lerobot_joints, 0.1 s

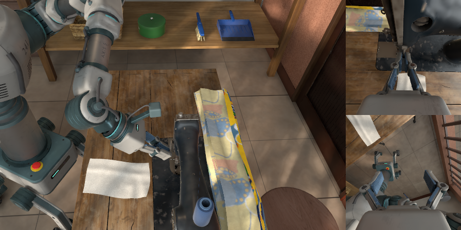R joints 164 55 -101 99 -55 115 -130, 446 -302 1017, 0 0 -100, 0 -100 0, 96. L joints 146 -5 -119 81 85 -80 110, 660 -32 838, 63 33 -70, 47 -88 0, 5. Torso joints 94. Camera 813 -374 1401, -24 61 -75, 91 41 4
{"right_j1.pos": 163.9, "right_j2.pos": 54.7, "right_j3.pos": -101.0, "right_j4.pos": 99.1, "right_j5.pos": -54.6, "right_j6.pos": 115.4, "right_j7.pos": -130.4, "right_grip.pos": 100, "left_j1.pos": 145.7, "left_j2.pos": -5.5, "left_j3.pos": -119.3, "left_j4.pos": 80.6, "left_j5.pos": 85.4, "left_j6.pos": -80.0, "left_j7.pos": 110.1, "left_grip.pos": 6, "t1.pos": 94.3}

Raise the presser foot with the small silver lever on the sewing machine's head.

{"right_j1.pos": 163.8, "right_j2.pos": 54.6, "right_j3.pos": -101.0, "right_j4.pos": 99.1, "right_j5.pos": -54.6, "right_j6.pos": 115.4, "right_j7.pos": -130.3, "right_grip.pos": 100, "left_j1.pos": 145.8, "left_j2.pos": -5.4, "left_j3.pos": -119.2, "left_j4.pos": 80.7, "left_j5.pos": 85.5, "left_j6.pos": -80.0, "left_j7.pos": 110.1, "left_grip.pos": 0, "t1.pos": 94.2}
